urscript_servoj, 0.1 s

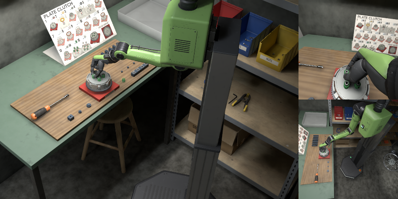R joints -5 10 99 -51 54, 500 -215 962, 29 34 -89, 77 -64 0, 4, tips 15 33 124, 16 59 125, 6 45 67, -10 41 58. Torso joints 931. Base. Camera -66 1304 2317, 13 -71 -69, -98 -21 4
servoj([-0.0851, 0.1709, 1.7352, -0.8913, 0.9383])
rq_move(244)
set_thumb([0.015, 0.033, 0.124])
set_index([0.016, 0.059, 0.125])
set_middle([0.006, 0.045, 0.067])
set_ring([-0.010, 0.041, 0.058])
set_torso([0.931])
set_base([0.000, 0.000, 0.0000])

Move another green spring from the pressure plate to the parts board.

rq_move(255)
set_thumb([0.016, 0.040, 0.122])
set_index([0.017, 0.051, 0.123])
set_middle([0.006, 0.045, 0.064])
set_ring([-0.010, 0.041, 0.057])
set_base([0.000, 0.000, 0.0001])
